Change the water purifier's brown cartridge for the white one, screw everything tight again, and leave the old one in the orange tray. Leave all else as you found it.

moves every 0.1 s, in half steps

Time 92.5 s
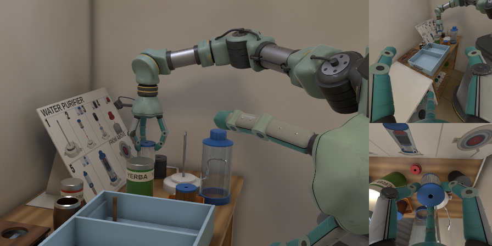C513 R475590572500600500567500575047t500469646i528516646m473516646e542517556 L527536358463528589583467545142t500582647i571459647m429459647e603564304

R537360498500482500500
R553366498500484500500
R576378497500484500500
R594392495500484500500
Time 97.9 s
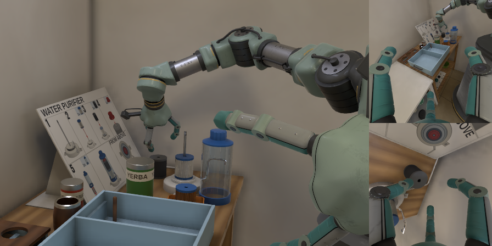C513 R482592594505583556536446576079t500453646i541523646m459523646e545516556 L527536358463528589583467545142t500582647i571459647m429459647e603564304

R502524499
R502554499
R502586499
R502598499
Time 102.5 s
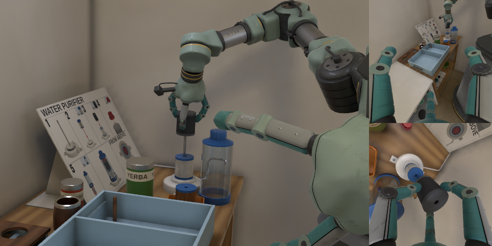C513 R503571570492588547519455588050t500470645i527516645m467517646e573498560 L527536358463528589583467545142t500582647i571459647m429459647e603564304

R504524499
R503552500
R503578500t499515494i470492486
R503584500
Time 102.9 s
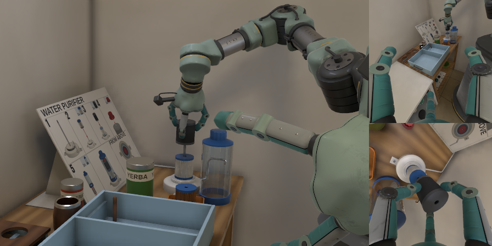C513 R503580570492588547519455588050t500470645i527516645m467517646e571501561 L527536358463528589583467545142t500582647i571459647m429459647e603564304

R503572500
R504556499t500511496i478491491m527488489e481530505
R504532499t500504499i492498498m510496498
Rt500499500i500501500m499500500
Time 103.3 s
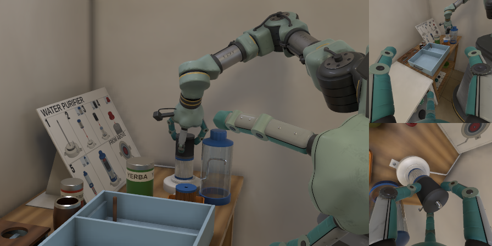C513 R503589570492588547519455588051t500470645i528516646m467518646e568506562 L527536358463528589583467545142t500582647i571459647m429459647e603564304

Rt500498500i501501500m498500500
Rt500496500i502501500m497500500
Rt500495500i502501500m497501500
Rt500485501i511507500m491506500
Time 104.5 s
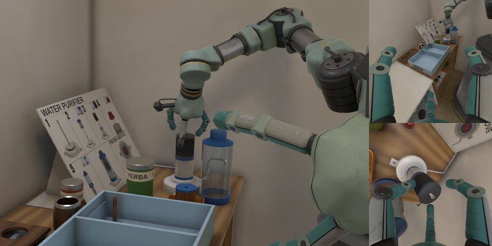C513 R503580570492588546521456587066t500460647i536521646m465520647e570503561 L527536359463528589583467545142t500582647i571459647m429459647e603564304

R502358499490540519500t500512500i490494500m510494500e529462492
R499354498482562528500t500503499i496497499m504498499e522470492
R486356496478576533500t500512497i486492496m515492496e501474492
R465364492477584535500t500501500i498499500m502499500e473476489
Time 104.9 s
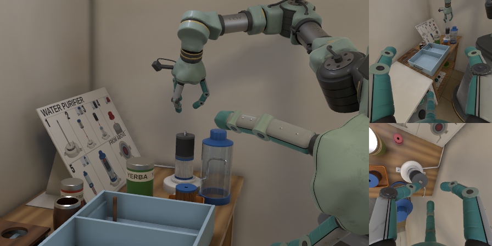C513 R502557570493591540555470578041t500471645i525514644m476514645e575497560 L527536358463528589583467545142t500582647i571459647m429459647e603564304

R435390484477584532500t500509498i490494497m510494497e432488486
R407422475477584529500t500497502i503502502m496502502
R387466469479586528500i503502502
R375504468479588525500
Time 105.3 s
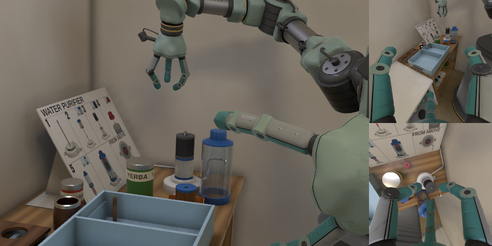C513 R487545566495595531588490546043t500470647i525515646m475514646e562496558 L527536358463528589583467545142t500582647i571459647m429459647e603564304

R381544468479590525500
R395576473479590522500t500499500e381598478
R421604479478592521500e409604484
R446622488480592519500e437598490
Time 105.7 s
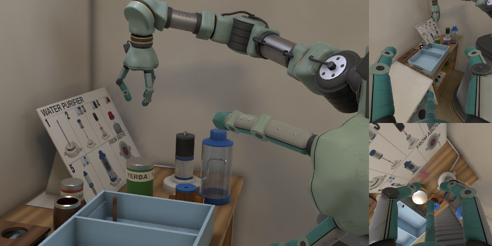C513 R469557561497598521600504496046t500469647i527515647m474515647e542509554 L527536358463528589583467545142t500582647i571459647m429459647e603564304

R471632493480594516500
R489638496483592514500
R499640498483594511500
R503642500482594510500
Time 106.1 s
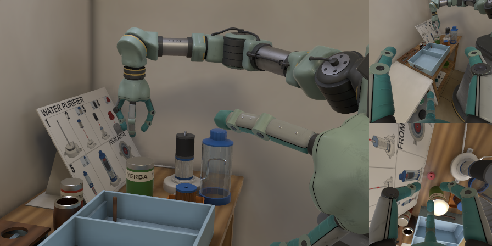C513 R466580561499599512584507446046t500469647i527515647m474515647e538519554 L527536358463528589583467545142t500582647i571459647m429459647e603564304

R503642500482596507500
R503638500481592505500
R503622500484580503500
R504598502488562502500
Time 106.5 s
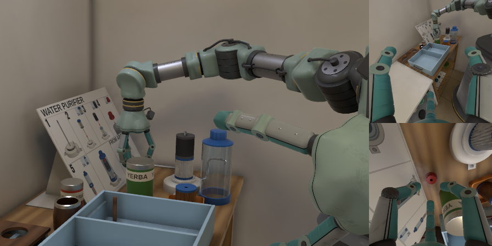C513 R466603561500600502548502412046t500469647i527515647m474515647e535525552 L527536358463528589583467545142t500582647i571459647m429459647e603564304

R504562502493540501500
hold
hold
hold
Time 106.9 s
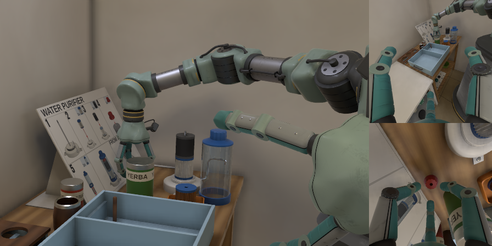C513 R466609561500600500536500407046t500469647i527515647m474515647e533528551 L527536358463528589583467545142t500582647i571459647m429459647e603564304

hold
hold
R503522497
R505544496
R505562496
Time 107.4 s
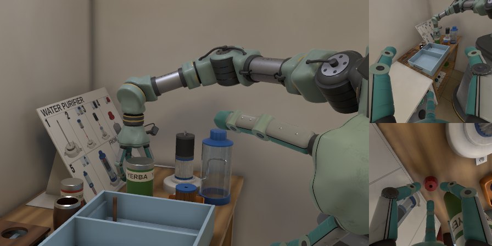C513 R467613560501600500537500407046t500469647i527515647m474515647e532529550 L527536358463528589583467545142t500582647i571459647m429459647e603564304

R504560499t500505500i496498500m504498500
R503540500501498502500t500512500i489494500m510494500
R504520499t500512500i489494500m510494500
Rt500512500i489494500m511494500
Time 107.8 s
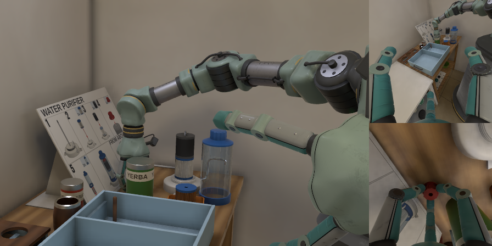C513 R467620560500600500537500407026t500480647i518511647m481511647e531532549 L527536358463528589583467545142t500582647i571459647m429459647e603564304

R504496499500498500500t500506497i492495496m508496496
R504498499500496500500t500515492i482489488m519489488
R502498499t500522487i473484480m528484480
hold
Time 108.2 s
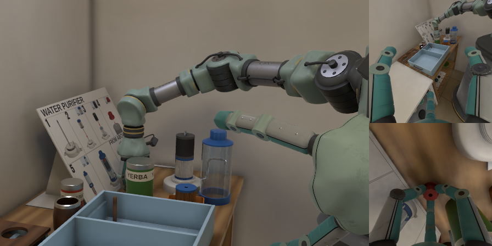C513 R467620560500600500539500408022t500482646i516509646m483510646e530532549 L527536358463528589583467545142t500582647i571459647m429459647e603564304

Rt500523487i472485481m529483480
Ri472485480m529483479
Rt500523487
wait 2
R504470499
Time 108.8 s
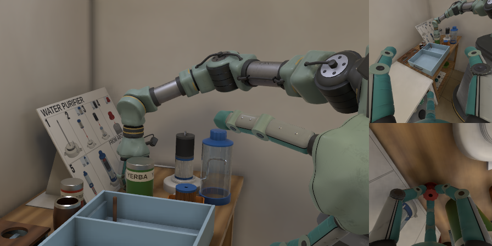C513 R467620560500600500539500408022t500482646i516509645m483510646e530532549 L527536358463528589583467545142t500582647i571459647m429459647e603564304

R504440499
R503398500
R504376499500496500500
R504372499500484500500
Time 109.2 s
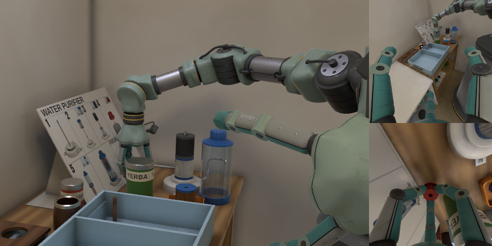C513 R467608561500600500539500408022t500482646i516509645m483510646e534527551 L527536358463528589583467545142t500582647i571459647m429459647e603564304

R507384499500466500500
R513404500500434500500
R519420505500402500500i472486481m529482478
R531434506500380500500e527472514
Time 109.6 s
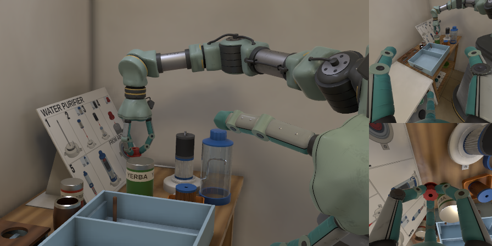C513 R468591561500600500565500424022t500482646i516509645m483510646e538521553 L527536358463528589583467545142t500582647i571459647m429459647e603564304

R539442510500370500500e535468515
R547446510500368500500e540464517
R551450512500368500500e544462516
R555454514500366500500
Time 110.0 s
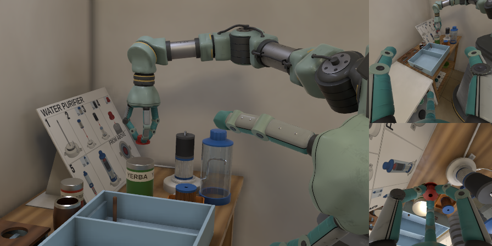C513 R474582563500600501599500486022t500482646i516509645m483510646e545515556 L527536358463528589583467545142t500582647i571459647m429459647e603564304

R555456514499366498500
R557460516499366498500
R558462514499368498500
R560464516500368500500e550462508
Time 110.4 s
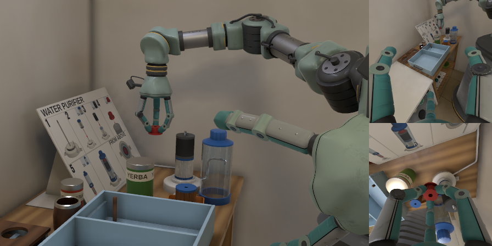C513 R483576565500600500582500557022t500482646i516509645m483510646e553507558 L527536358463528589583467545142t500582647i571459647m429459647e603564304

R561464515500366500500e552464507
R562466516500366500500e552468507
R562468516500366500500e549466503
R564472518500368500500e551468502
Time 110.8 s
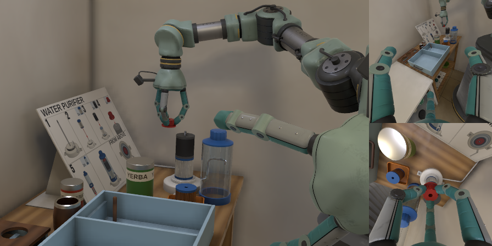C513 R492571568500600500521500598022t500482646i516509645m483510646e562501559 L527536358463528589583467545142t500582647i571459647m429459647e603564304

R562478516499368498500e550472501
R560492516499370498500
R551508512499378498500
R536528509500412500500
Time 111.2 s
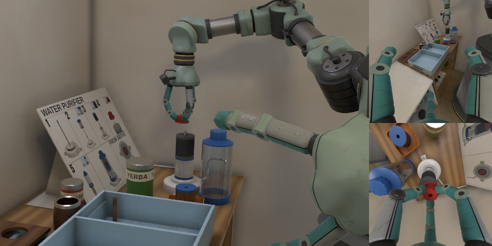C513 R502569570500600500451500587022t500482646i516509645m483510646e570497560 L527536358463528589583467545142t500582647i571459647m429459647e603564304

R519542505
R508544501500482500500
R504538499t500517490i478490487m524486484
R503522497t500516492i480492489m522487486
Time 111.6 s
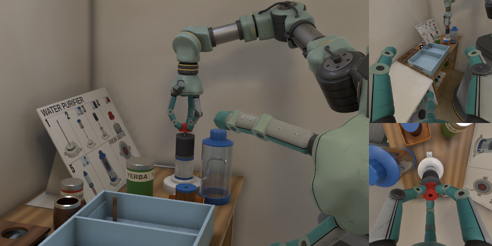C513 R504576571500600500433501574022t500482646i516510645m482510646e571499560 L527536358463528589583467545142t500582647i571459647m429459647e603564304

hold
Ri480491489
Rt500518491i477489487m526485483
Rt500515492i480490489m523487486
hold
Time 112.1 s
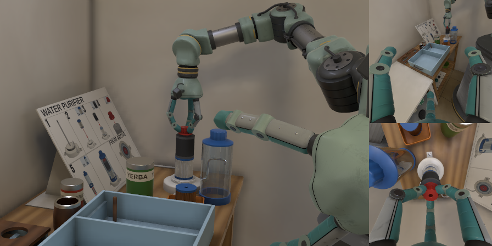C513 R504578571500600500433500574022t500482645i516510646m482510646e571500561 L527536358463528589583467545142t500582647i571459647m429459647e603564304

R503498500500524500500
R503498500500568500500e500510503
R502498499500612500500
R502498499500636500500
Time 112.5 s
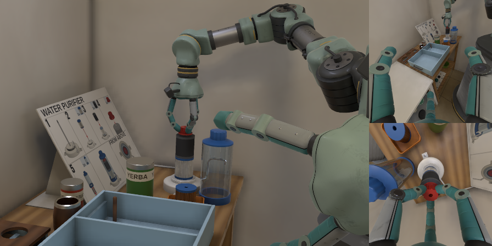C513 R504578571500600500466500594022t500482645i516510646m483510646e571500561 L527536358463528589583467545142t500582647i571459647m429459647e603564304

R502498499500644500500e500512503
R503498500501646502500t499518491i477489486m525485483
R503498500501648502500t499520489i474488483m528483480
R503498500501648502500t499522488i471486481m530482478e501514504
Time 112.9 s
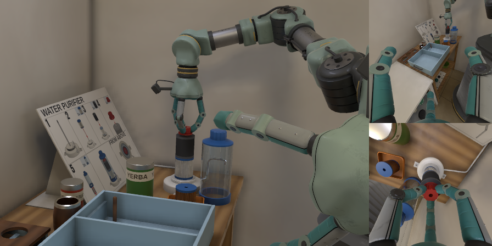C513 R503578571500600500545500589022t500482645i516510646m483510646e571502561 L527536358463528589583467545142t500582647i571459647m429459647e603564304

R503498500500648500500
R503498500500648500500
R503498500500648500500
R504498499501648502500e503512503
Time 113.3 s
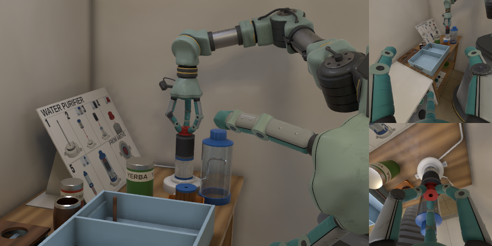C513 R503578572500600500596500527022t500482645i516510646m483510646e571503562 L527536358463528589583467545142t500582647i571459647m429459647e603564304

R504498499501648502500
R504498499501648502500
R504498499500648500500e501518504
R504498499500648500500
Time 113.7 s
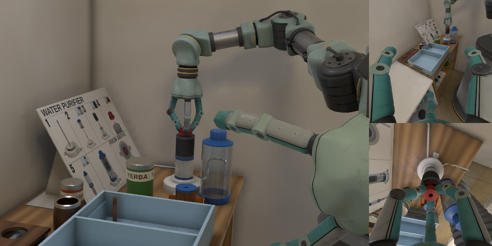C513 R504578572500600500585500448022t500482645i516509646m483510646e572505562 L527536358463528589583467545142t500582647i571459647m429459647e603564304

R504498499500648500500
R504498499500648500500
R504498499500648500500e501520504
R503498497500648500500
